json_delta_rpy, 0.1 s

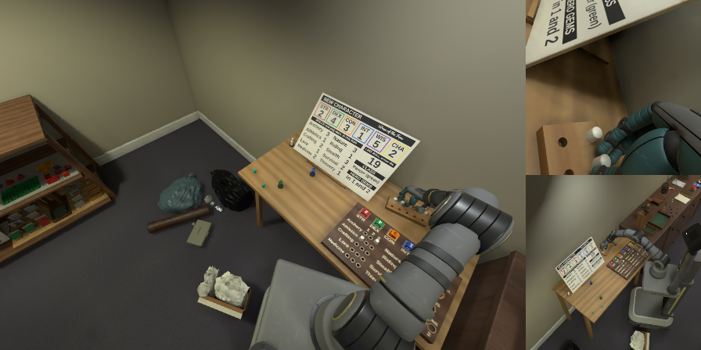R 564 -235 782, 0 0 -100, 94 34 0, 10, tips 13 27 104, 20 50 106, 6 50 106. Base. Camera 11 181 1483, 58 19 -80, 31 -95 0

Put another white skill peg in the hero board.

{"arm": {"grip": 0.01, "thumb": {"thumb_x": 0.0, "thumb_y": 1.0, "thumb_z": 0.0}, "middle": {"middle_x": 0.8, "middle_y": -1.5, "middle_z": 0.7}}}
